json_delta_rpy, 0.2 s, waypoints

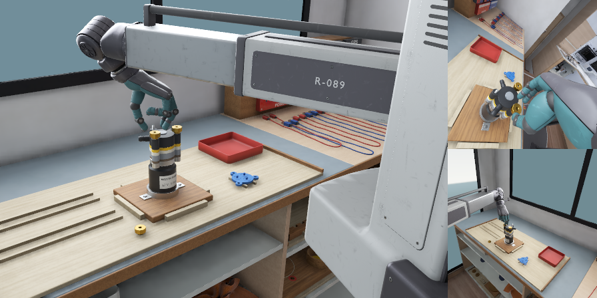R 598 348 217, 0 -1 -100, 5 -100 1, 30, tips 15 25 122, 24 70 122, 6 71 123, -8 32 78, -18 32 70. Base. Camera -399 533 572, 87 -31 -38, -32 -95 3

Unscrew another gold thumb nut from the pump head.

{"arm": {"position": {"x": -0.2, "y": 0.2, "z": -12.2}, "rotation": {"roll": -0.1, "pitch": 0.0, "yaw": 0.0}, "thumb": {"thumb_x": 0.2, "thumb_y": -0.1, "thumb_z": 0.0}, "middle": {"middle_x": 0.0, "middle_y": -0.6, "middle_z": -0.1}, "ring": {"ring_x": 0.0, "ring_y": -0.1, "ring_z": -0.6}, "little": {"little_x": 0.4, "little_y": 0.5, "little_z": 0.2}}, "base": {"forward": 0.3, "left": -0.1, "turn_left": 0.0}}
